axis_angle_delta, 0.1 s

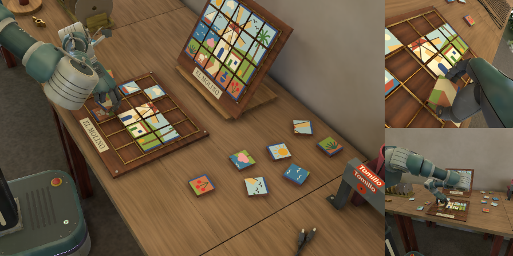R 361 -183 887, -2 7 -100, 41 -91 -8, 53, tips 15 12 124, 24 80 125, 7 80 125, -10 43 55, -22 42 51. Base. Camera 203 -1277 1848, 27 65 -71, 93 -37 1

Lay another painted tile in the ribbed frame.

position: -0.8 -4.9 -0.7; rotation: 0.23 0.09 -0.97 11.2; gripper: 3.8; thumb: 0.1 1.3 -0.2; index: -0.1 -0.7 0.0; middle: 0.0 -0.7 -0.1; ring: 0.0 0.0 0.0; little: 0.0 0.0 0.0
